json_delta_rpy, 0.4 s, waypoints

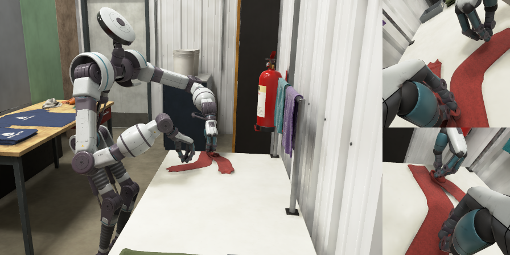R 573 -108 857, 2 2 -100, 67 74 3, 0, tips 21 50 154, 30 66 155, 5 65 154. L 641 114 853, 2 -3 -100, -58 82 -3, 0, tips 21 -59 149, 37 -65 154, 6 -63 153. Base. Camera 1280 -1706 1502, -37 89 -26, 92 39 0

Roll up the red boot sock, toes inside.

{"right": {"position": {"x": -3.2, "y": -1.0, "z": -2.3}, "rotation": {"roll": 0.0, "pitch": 0.1, "yaw": 0.0}, "thumb": {"thumb_x": 1.9, "thumb_y": 16.3, "thumb_z": -7.3}, "index": {"index_x": -0.1, "index_y": -12.6, "index_z": -4.7}, "middle": {"middle_x": 0.7, "middle_y": -5.9, "middle_z": -3.0}}, "left": {"position": {"x": -2.9, "y": -0.3, "z": -1.7}, "rotation": {"roll": 0.0, "pitch": 0.1, "yaw": 0.0}, "thumb": {"thumb_x": 4.7, "thumb_y": -20.8, "thumb_z": -10.7}, "index": {"index_x": -7.7, "index_y": 19.0, "index_z": -9.2}, "middle": {"middle_x": 0.0, "middle_y": 6.3, "middle_z": -3.0}}, "base": {"forward": 0.0, "left": -0.2, "turn_left": 0.0}}
